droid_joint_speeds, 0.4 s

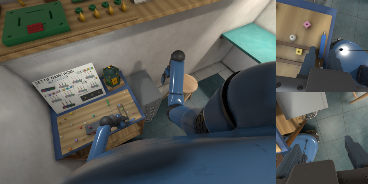R joints 26 18 97 0 -115 -26, 485 -415 226, 0 0 -100, 0 -100 0, 94. L joints -26 -9 90 32 -64 -66, 357 -40 51, 8 -57 -82, -99 -14 0, 28. Torso joints 768. Base. Camera 92 -24 927, 47 -18 -87, -35 -94 0

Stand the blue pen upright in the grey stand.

[0.00, 0.00, 0.01, 0.00, 0.00, 0.00, 0.00, -0.01, 0.04, -0.19, 0.04, 0.14, -0.07, 0.92, 0.000, 0.000, 0.000, 0.000]
